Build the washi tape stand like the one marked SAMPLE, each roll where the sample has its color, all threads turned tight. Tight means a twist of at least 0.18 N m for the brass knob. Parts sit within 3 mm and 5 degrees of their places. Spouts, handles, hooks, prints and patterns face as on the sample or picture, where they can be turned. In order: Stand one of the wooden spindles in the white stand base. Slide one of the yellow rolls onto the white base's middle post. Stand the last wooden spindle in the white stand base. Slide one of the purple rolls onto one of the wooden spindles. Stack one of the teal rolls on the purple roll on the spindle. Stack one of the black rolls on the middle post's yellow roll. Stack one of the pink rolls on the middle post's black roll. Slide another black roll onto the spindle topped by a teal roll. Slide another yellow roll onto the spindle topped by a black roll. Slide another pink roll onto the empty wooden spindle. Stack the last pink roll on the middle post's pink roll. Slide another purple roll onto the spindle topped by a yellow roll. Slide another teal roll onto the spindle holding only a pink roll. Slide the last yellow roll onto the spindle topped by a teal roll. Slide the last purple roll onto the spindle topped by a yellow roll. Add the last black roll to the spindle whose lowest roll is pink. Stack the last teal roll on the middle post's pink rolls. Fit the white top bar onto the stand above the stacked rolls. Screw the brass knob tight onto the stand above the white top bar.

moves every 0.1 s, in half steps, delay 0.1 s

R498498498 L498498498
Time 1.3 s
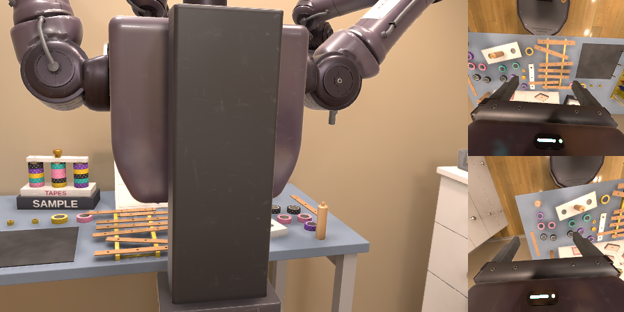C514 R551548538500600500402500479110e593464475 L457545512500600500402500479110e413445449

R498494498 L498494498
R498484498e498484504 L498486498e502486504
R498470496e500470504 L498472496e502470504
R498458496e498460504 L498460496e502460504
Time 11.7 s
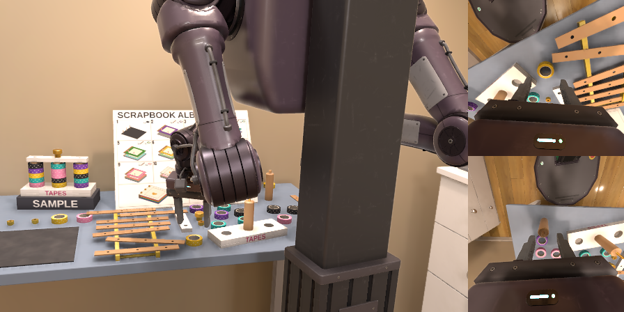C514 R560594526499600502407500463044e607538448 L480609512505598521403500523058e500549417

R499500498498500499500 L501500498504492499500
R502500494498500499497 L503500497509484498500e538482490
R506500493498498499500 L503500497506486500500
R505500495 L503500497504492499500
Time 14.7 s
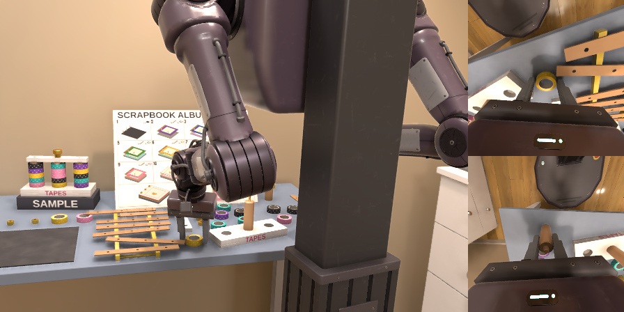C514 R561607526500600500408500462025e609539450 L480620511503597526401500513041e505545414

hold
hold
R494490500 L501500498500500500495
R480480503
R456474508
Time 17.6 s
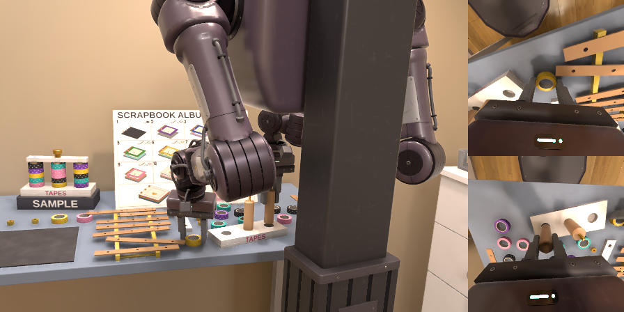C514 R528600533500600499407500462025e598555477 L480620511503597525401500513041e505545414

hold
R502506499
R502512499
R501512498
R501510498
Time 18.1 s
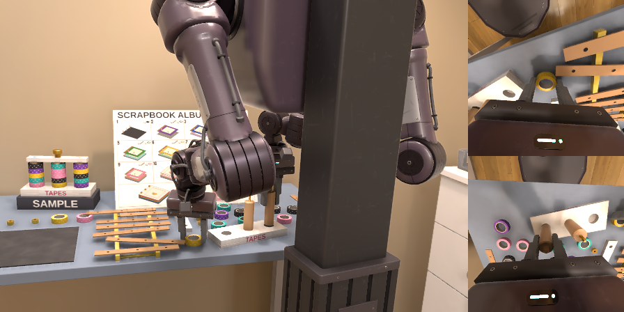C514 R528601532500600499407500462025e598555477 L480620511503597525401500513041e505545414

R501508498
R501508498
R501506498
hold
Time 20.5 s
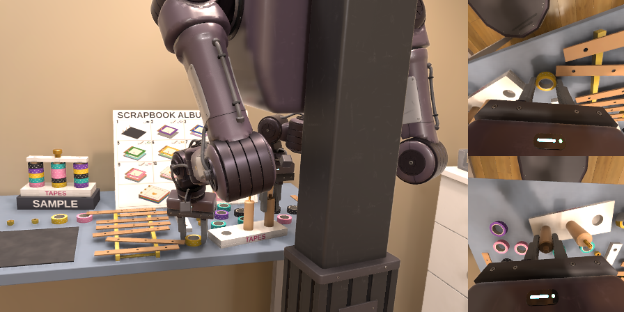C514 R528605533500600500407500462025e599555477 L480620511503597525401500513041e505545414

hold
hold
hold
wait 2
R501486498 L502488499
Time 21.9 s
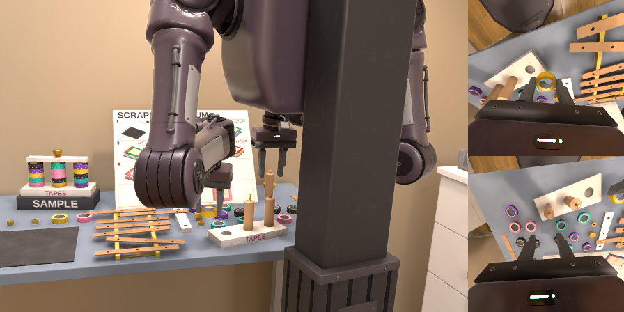C514 R529584545498599511402501478042e595556482 L490600515503597526401500513041e479550414

R509516598522536504500 L562454522
R508518596514530502500 L564456522
R509518594504522501500 L564460522
R509518594494516500500 L559468521501502498500
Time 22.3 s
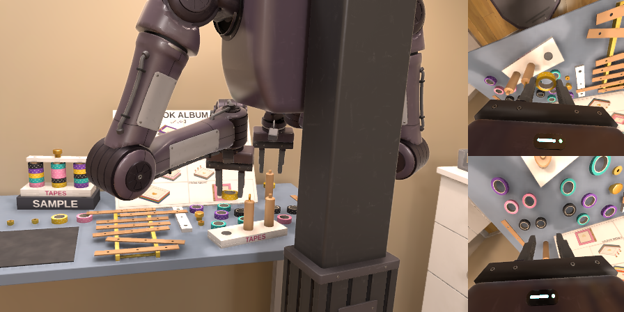C514 R530588567501597523400500503042e597557496 L503591520503597526401499513041e456553433

R509518594487512501500 L551476519
R507516591480508503500 L538488513
R506516587477504502500 L528498510
R505512570480502503500 L517502505
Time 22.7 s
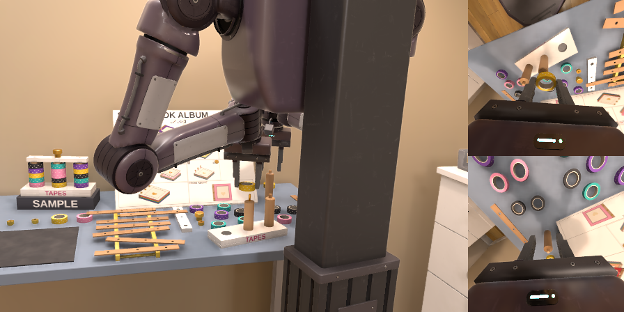C514 R532592588501599510401500512042e581557506 L513587524503597526401500513041e455554446

R504508551487502502500 L506504500
R502504530492502500500 L501504498
R502502515 L501502496
R502500507500500500500
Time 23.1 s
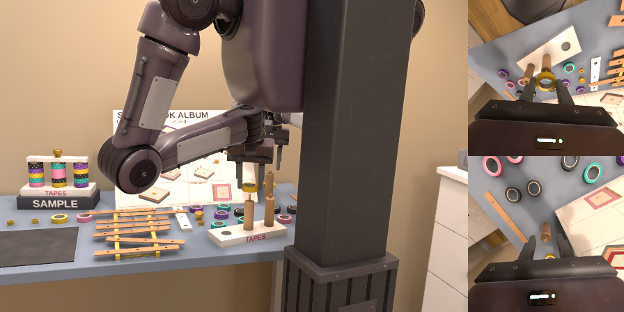C514 R533594599500600500401500513042e571553517 L514588525504597526401500514041e456554447

hold
hold
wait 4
L501498496
hold
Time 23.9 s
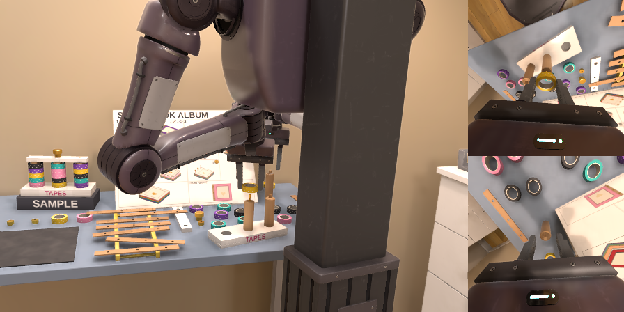C514 R533595600500600500401500513042e571553518 L514588525504597526401500514041e456554447

hold
L501498498
hold
R500500500 L501500498
R500504500 L501510498
R502510501499502502500 L499524498
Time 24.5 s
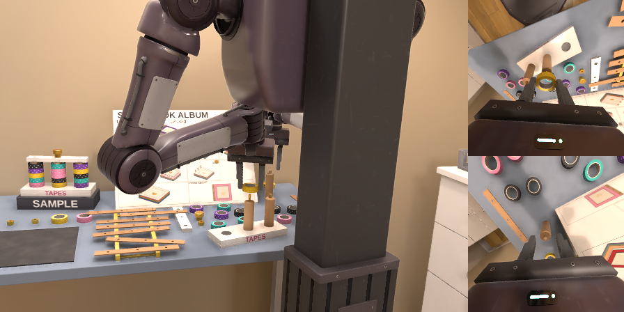C514 R533595600500600500401500513042e571553518 L514588525504597526401500514041e456554447

R502518501 L499532498
R500522500 L501536498
R501526498 L501540498
R502530499 L501544498
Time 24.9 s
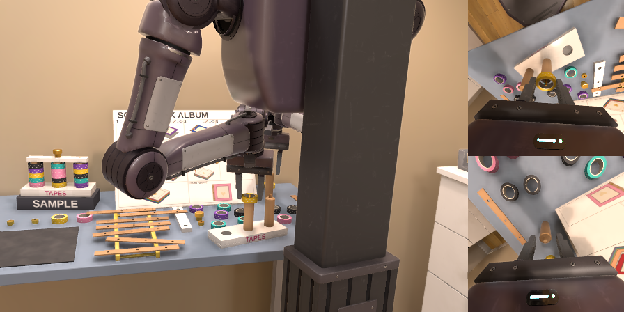C514 R533599600500600500401500514042e571553518 L514596525504597525401500514041e459555443

R502528499 L501548498
R501522498 L501546498
R501516498 L501542498
R501512498 L501536498
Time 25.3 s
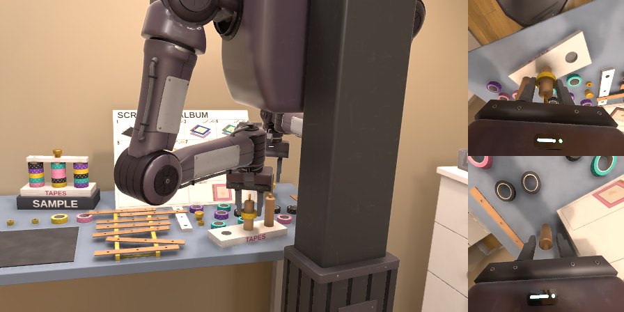C514 R533605600500600500401500514042e571553518 L514607525504597525401500514041e466556436

R499508498 L501524498
R499504498 L501512498
L501504498
hold
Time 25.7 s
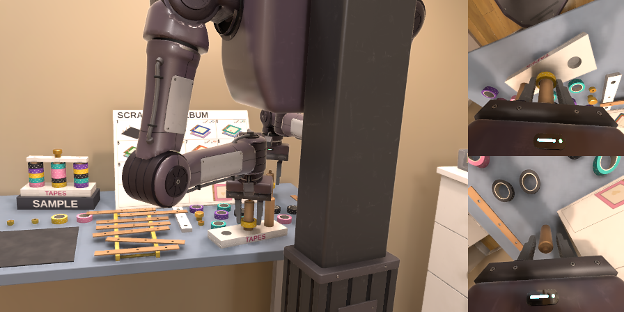C514 R533607600500600500401500514042e571553518 L514612525504597526401500514041e470556433

hold
R501498498500500500460 L501498498500500500510
R501500498500500500460
R500498500500500500460
hold
R501498498500500500465
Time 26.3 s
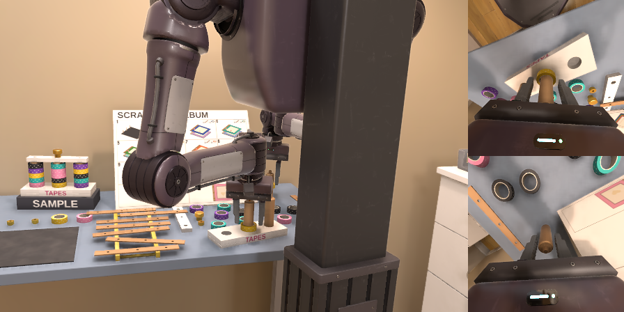C514 R533607601500600500401500514028e571553518 L514612525504597526401500514051e470556433

hold
hold
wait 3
L499486498
L499468498
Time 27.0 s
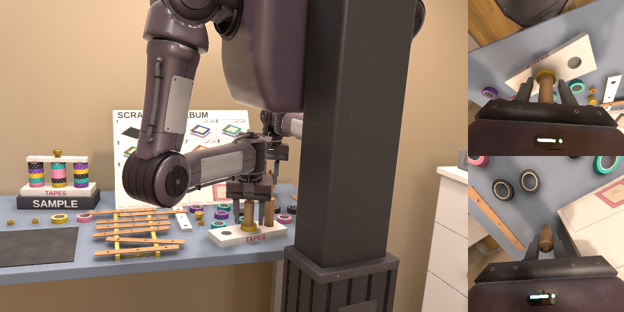C514 R533607600500600500401500514025e571553518 L514611525504597525401500514051e470556433

L501444498
R499498496 L501422498
R495492488 L494410500500498500500
R491484479 L482410503502496501500
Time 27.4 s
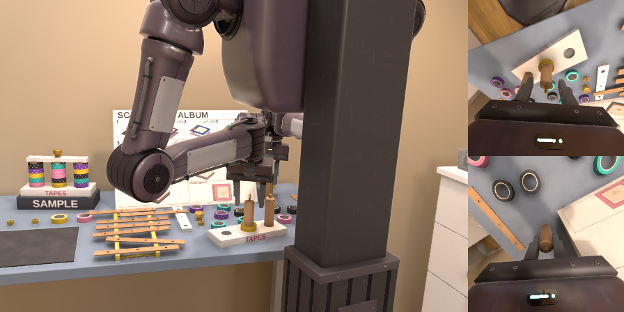C514 R533607600500600500401500514025e571553518 L514597525504597526401500513051e462556440

R485478458 L459430511504492501500
R478478440 L437456517504486499500e494498486
R473480426 L421486523504480499500e518504457
R469484418 L411510527506478500500e532506453
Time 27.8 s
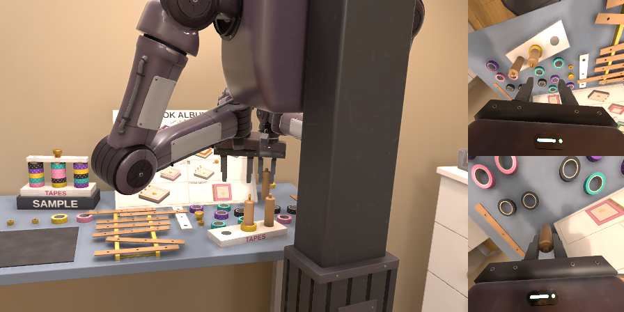C514 R529603590500600500401500514025e572555512 L503584529502596529400500505051e454554444

R468486416500498500500 L410518531508478500500e543508460
R469486418 L410520532508478502500
R469488418 L408522532508478502500
R467488418 L408522532508478502500
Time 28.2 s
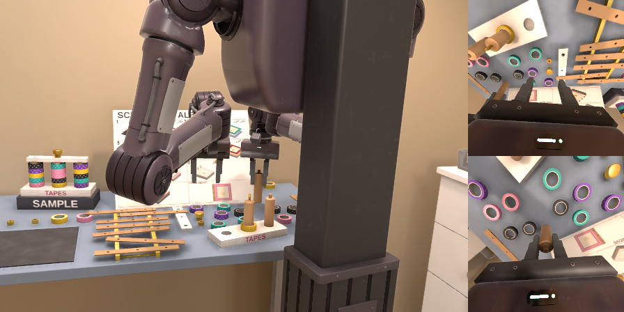C514 R522600572500600500401500514025e576558501 L483588535496594533401500488051e463555435

R468486416 L408522530508478502500
R468486416e516500473 L408522530508480502500
R468488416e515500477 L408522530507478504500
R470488417e515500485 L413522529507478504500
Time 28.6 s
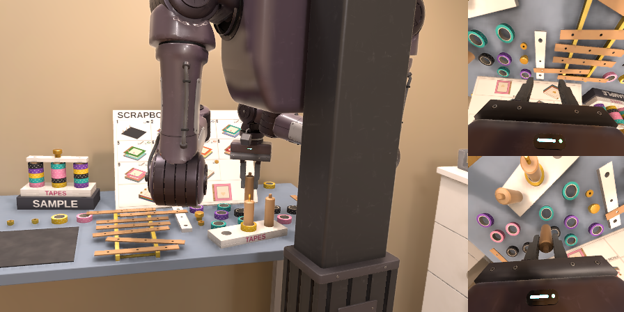C514 R514597553500600500401500514025e581558495 L462593542490592537404501472051e479557435

R470486417e513500491 L428516525505484504500
R468486416e510500494 L447510518503488503500
R468490416500500500500e507500498 L466506511504490501500
R469496418 L481502507504494501500
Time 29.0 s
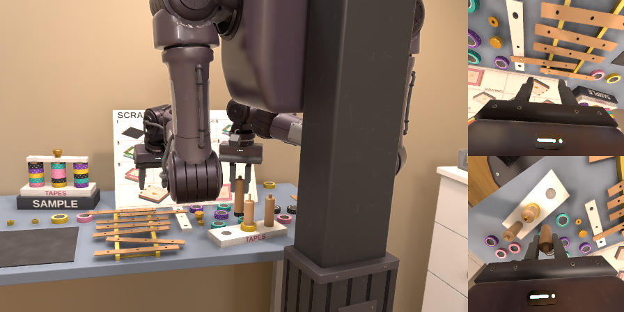C514 R507594535500600500401500514025e585558493 L447597547484591538408500461051e485558442

R473504426 L491500502
R478510438
R483520456 L500500500
R489524472
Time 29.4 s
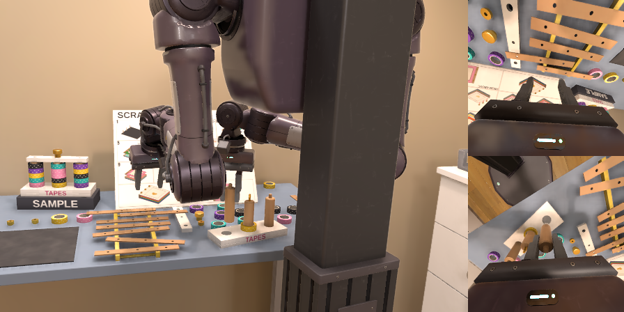C514 R501596520500600501401500514025e586558493 L445597547483591539409500460051e487558444

R496520486
R500512494
hold
R502500499
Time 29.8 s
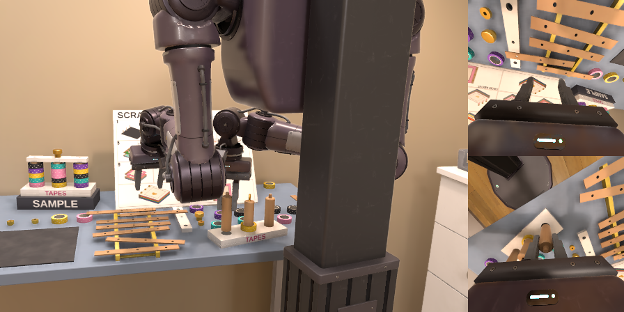C514 R500600517500600500401500514025e586558493 L445597548483591539409500460051e487558444

R502500501
hold
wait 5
R501504496
R503508497
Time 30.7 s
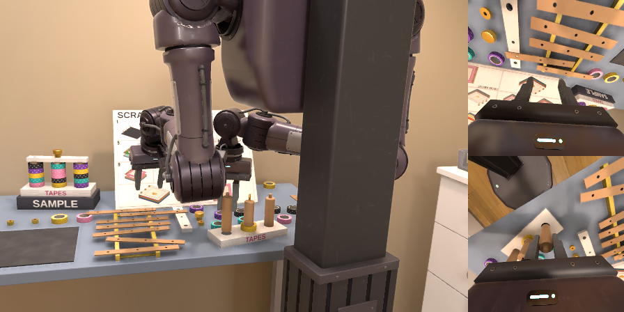C514 R500600517500600500401500513025e587558493 L445597547483591539409500460051e487558444

R503510497
R502510499
R502510499
R501510498
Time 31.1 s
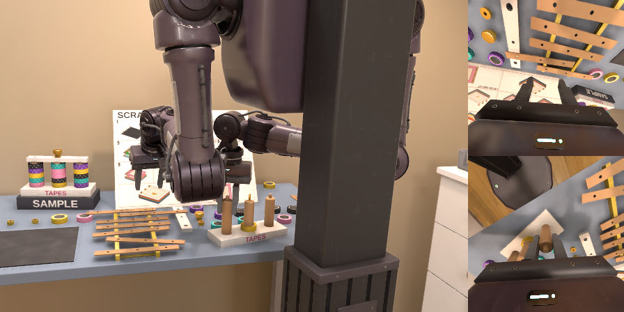C514 R500602517500600500401500513025e587558493 L445597547483591539409500460051e487558444

hold
hold
hold
R502508499
R502512499
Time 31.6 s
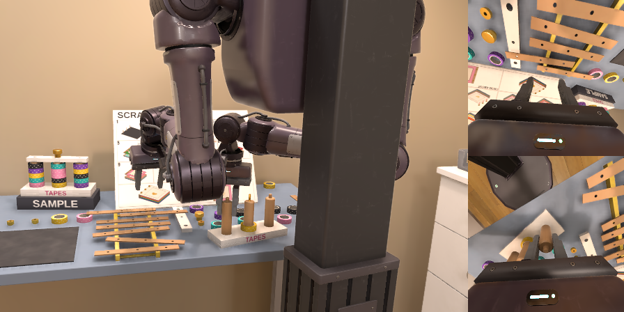C514 R500603517500600500401500514025e587558493 L445597547483591539409500460051e487558444

R502516499
R502518499
R502518499
R501516498
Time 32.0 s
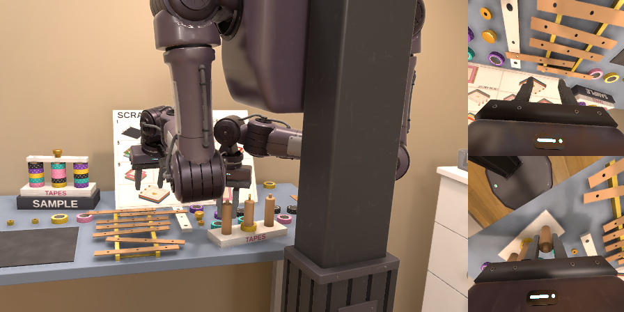C514 R500605517500600500401500513025e587558493 L445597547483591539409500460051e487558444

R501516498
hold
hold
R502510499
R502504499
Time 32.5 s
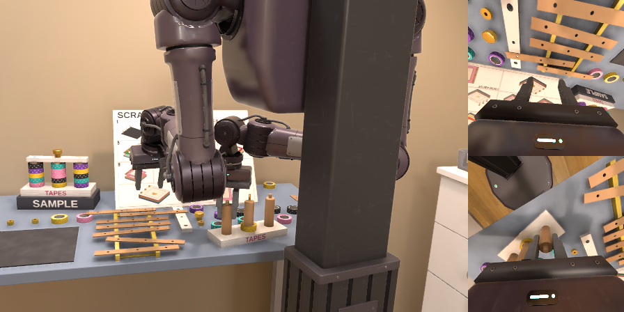C514 R500605517500600500401500514025e587558493 L445597547483591539409500460051e487558444

R502500499
R501498498
R501496498
hold
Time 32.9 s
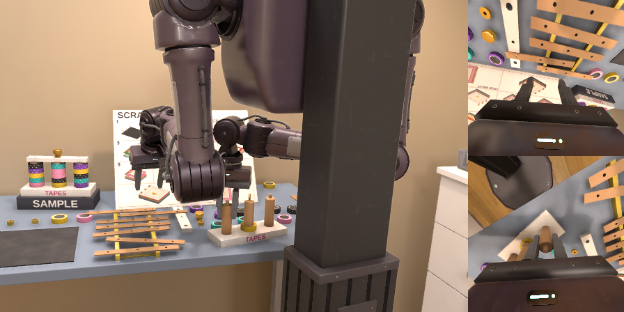C514 R500605517500600500401500513025e587558493 L445597548483591539409500459051e487558444

hold
hold
R502498499
R502500499500500500517
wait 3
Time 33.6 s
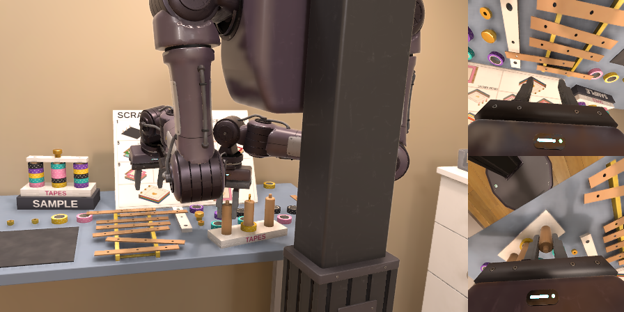C514 R500605517500600500401500513025e587558493 L445597547483591539409500460051e487558444

hold
hold
hold
hold
R501486498
